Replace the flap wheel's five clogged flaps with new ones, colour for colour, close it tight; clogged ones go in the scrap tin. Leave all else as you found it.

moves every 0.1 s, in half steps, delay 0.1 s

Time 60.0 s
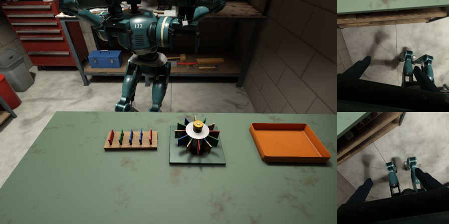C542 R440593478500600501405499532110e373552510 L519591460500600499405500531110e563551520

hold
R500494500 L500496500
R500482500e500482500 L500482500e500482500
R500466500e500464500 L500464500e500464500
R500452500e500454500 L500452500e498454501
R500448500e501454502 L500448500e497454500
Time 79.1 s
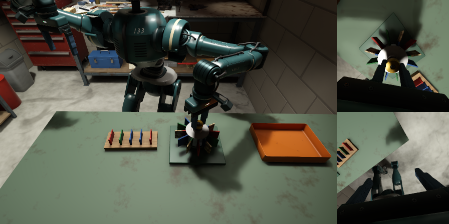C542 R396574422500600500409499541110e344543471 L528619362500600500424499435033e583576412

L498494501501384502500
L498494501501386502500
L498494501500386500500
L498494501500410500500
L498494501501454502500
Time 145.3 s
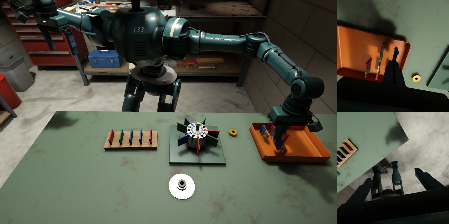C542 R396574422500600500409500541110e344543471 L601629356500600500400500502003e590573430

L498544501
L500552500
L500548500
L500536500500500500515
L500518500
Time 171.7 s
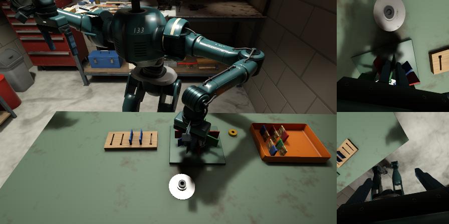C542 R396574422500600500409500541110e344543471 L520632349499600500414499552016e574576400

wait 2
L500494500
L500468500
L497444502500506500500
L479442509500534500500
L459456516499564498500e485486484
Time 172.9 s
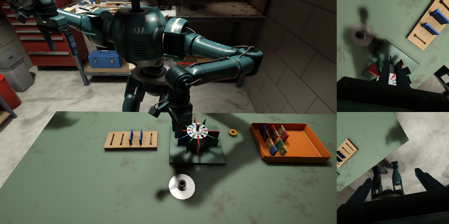C542 R396574422500600500409500541110e344543471 L506619354499600499470501595016e569573395

L455500520502572499500
L453502521501576502500
L447502523501584502500e469496476
L446506524500586500500e469494476
L444506523500586500500e462496474
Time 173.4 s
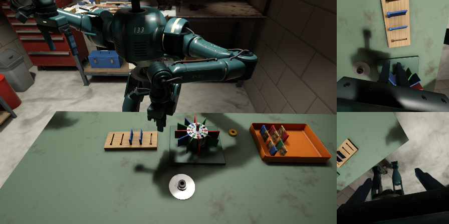C542 R396574422500600500409499541110e344543471 L493620360499600500542500591016e562573388

L444510523500588500500e466502476
L446516524500588500500e458504475
L446526524500588500500e459510476
L449534522501584502500e461512479
L462540517501560502500
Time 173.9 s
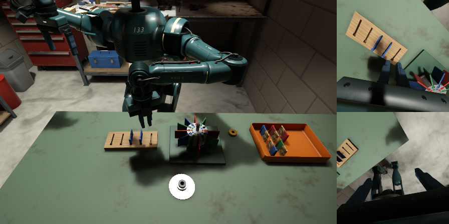C542 R396574422500600500409499541110e344543471 L478623366500600500595500532016e551573381

L479540509498534501500
L492526503498514501500
L498508501
hold
L500500500
L500502500
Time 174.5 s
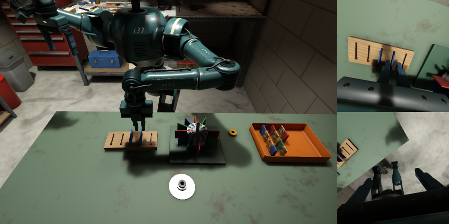C542 R396574422500600500409500541110e344543471 L472631368499600500600501502016e547576379

L499510498
L499522498
L500536500
L500544500
L500540500
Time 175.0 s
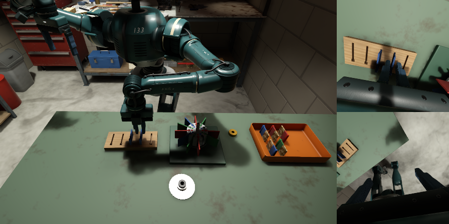C542 R396574422500600500409500541110e344543471 L472637368499600500600501502016e547578379

L500528500500500500484
L500514500
hold
hold
hold
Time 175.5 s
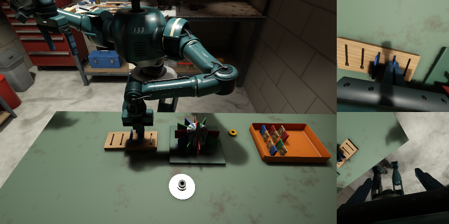C542 R396574422500600500409500541110e344543471 L472642368499600500600501502003e546581379

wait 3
L500494500
L500480500
L500464500
L500444500
L502424499
Re500500500 L508408497500490500500e504458502
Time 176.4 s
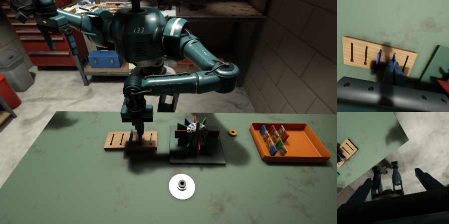C542 R396574422500600500409500541110e344543471 L472634368499600500600501502003e547578379

L516404495502474499500
L531414491502448499500
L545430486500428500500
L552450482500416500500
L552468482500412500500
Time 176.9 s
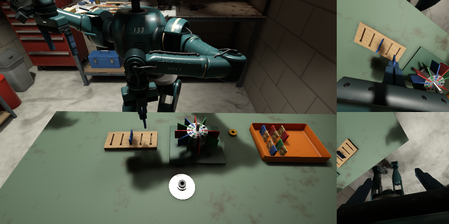C542 R396574422500600500409500541110e344543471 L478612366499600500593501536003e551569381

L552482482500412497500e538492523
L552490482502412499500e537494525
L552494482500412500500e538500526
L552498482499412498500e535500526
L552500482499412498500
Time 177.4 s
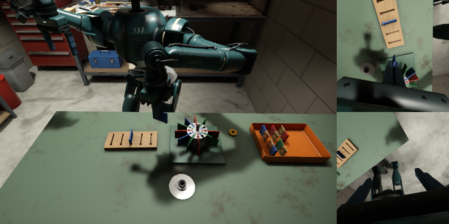C542 R396574422500600500409500541110e344543471 L493606362499600500538500593003e561568388

L552500482500412500500
L552500482500414500500
L552502482500414500500
L552502482500412500500
L553502484500412500500
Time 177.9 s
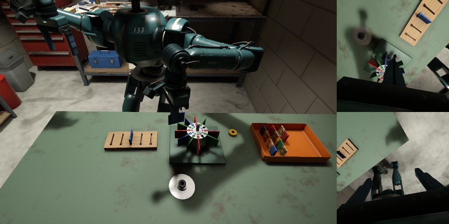C542 R396574422500600500409500541110e344543471 L507606357499600500459500591003e569569395

L552502482500412500500
L552504482500412500500
L551506484500412500500
L552508482500412500500
L552510482500412500500
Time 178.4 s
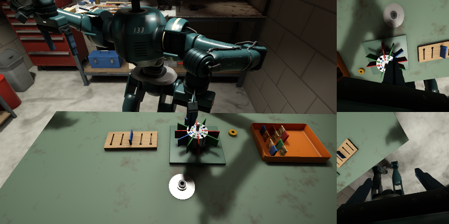C542 R396574422500600500409500541110e344543471 L521607353499600500405499533003e575572402

L552514482500414500500
L549526485499418498500
L543540487499426498500
L525546490500456500500
L509542495500484500500
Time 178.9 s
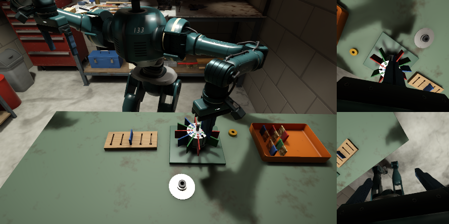C542 R396574422500600500409500541110e344543471 L534613349500600499409500458003e580574407

L500526500
hold
hold
hold
L500502500
L502504499
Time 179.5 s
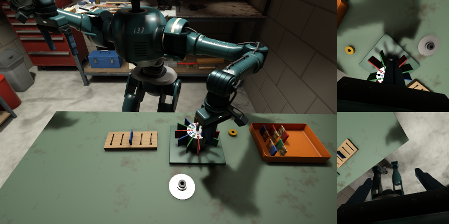C542 R396574422500600500409500541110e344543471 L536619348500600499413500452003e580574408

L502506499
L500510500501500502500
L500512500
L500510500
L500506500
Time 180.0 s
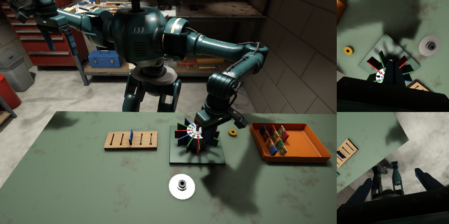C542 R396574422500600500409500541110e344543471 L536621348499600500413499452003e580575408

hold
hold
hold
L500510500
L500522500
L500534500
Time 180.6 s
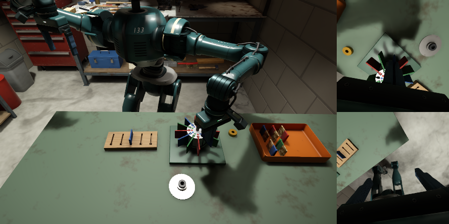C542 R396574422500600500409500541110e344543471 L536623348499600500413499452003e580575408

L500538500
L500534500
L500528500500500500513
L500516500
hold
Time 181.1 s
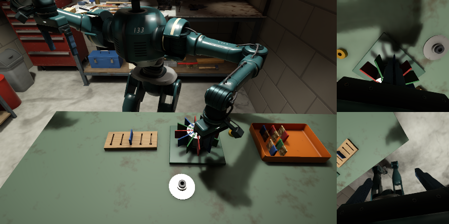C542 R396574422500600500409500541110e344543471 L536631348499600500413499452008e580576409

hold
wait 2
L500496500
L500470500
L496440501500504500500
L481422505500528500500
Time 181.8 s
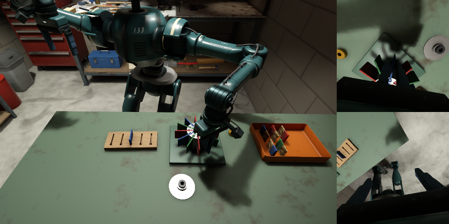C542 R396574422500600500409500541110e344543471 L536630348499600500413499452016e581576409

Re500500500 L463424511500556500500e488482481
L447444516500576500500
L439466516500586500500
L438484518500588500500
L438492518500590500500
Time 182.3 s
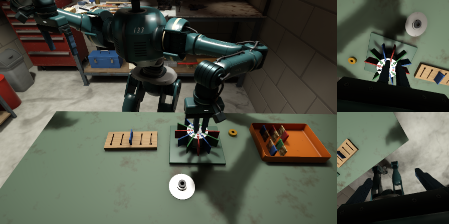C542 R396574422500600500409500541110e344543471 L525614351499600500400499502016e577572404

L436496519500590500500
L436500519500590500500
L438500518500590500500
L437500516500590500500e468492469
L437500516500592500500e466488468
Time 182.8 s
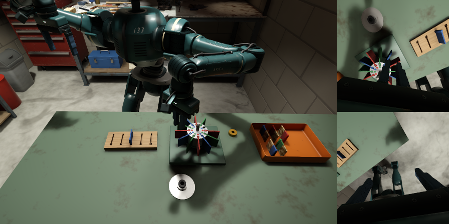C542 R396574422500600500409499541110e344543471 L508612356500600500434500575016e570571396

L438500518500592500500e464488470
L438502518500590500500
L438502518500590500500
L438504518501590502500
L438508518501590502500
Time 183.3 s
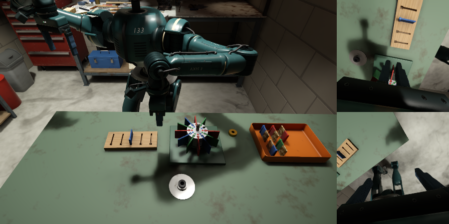C542 R396574422500600500409500541110e344543471 L491613360500600499512501599016e560569387

L438510518500590500500
L436514519500590500500e448498472
L436520519500590500500e450498475
L437528516498590501500
L439546516500588500500
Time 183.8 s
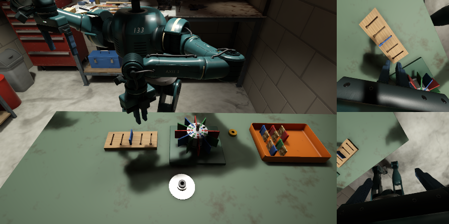C542 R396574422500600500409499541110e344543471 L474616365500600500582500557016e547569379

L444560516500580500500
L463560511501554502500
L484550505501526502500
L496528501498510501500
hold
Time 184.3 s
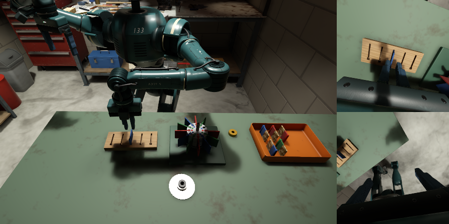C542 R396574422500600500409500541110e344543471 L462630368500600500600500503016e537576375

L500500500
hold
L500502500
L500510500
L500522500
L500536500
